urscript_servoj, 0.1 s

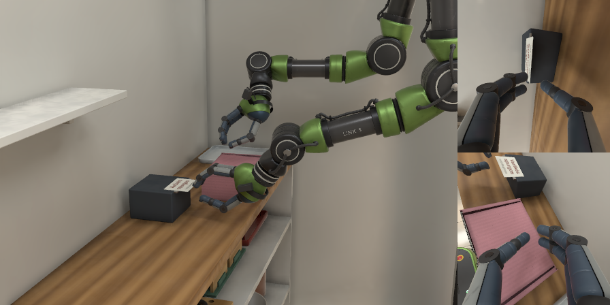R joints -5 6 83 42 -96 6, 546 -34 127, 50 55 -67, 87 -36 35, 12, tips 0 -15 145, 12 14 147, -12 14 147. L joints 6 -15 88 9 -39 -15, 533 232 78, 96 -7 -26, -26 2 -96, 20, tips 0 19 145, 12 -18 147, -12 -18 147. Torso joints 832. Base. Camera 124 1448 534, 26 -92 -28, -96 -27 -1
servoj([-0.0929, 0.0997, 1.4568, 0.7303, -1.6720, 0.1047]) # right
rq_move(231) # right
set_thumb([0.000, -0.015, 0.145]) # right
set_index([0.012, 0.014, 0.147]) # right
set_middle([-0.012, 0.014, 0.147]) # right
servoj([0.0965, -0.2588, 1.5306, 0.1530, -0.6772, -0.2552]) # left
rq_move(214) # left
set_thumb([0.000, 0.019, 0.145]) # left
set_index([0.012, -0.018, 0.147]) # left
set_middle([-0.012, -0.018, 0.147]) # left
set_torso([0.832])
set_base([0.000, 0.000, 0.0000])

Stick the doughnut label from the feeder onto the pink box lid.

servoj([-0.0935, 0.1005, 1.4552, 0.7301, -1.6710, 0.1060]) # right
rq_move(230) # right
set_middle([-0.012, 0.015, 0.147]) # right
servoj([0.0930, -0.2453, 1.5190, 0.1489, -0.6795, -0.2486]) # left
set_middle([-0.012, -0.018, 0.146]) # left
set_base([0.000, 0.000, -0.0001])
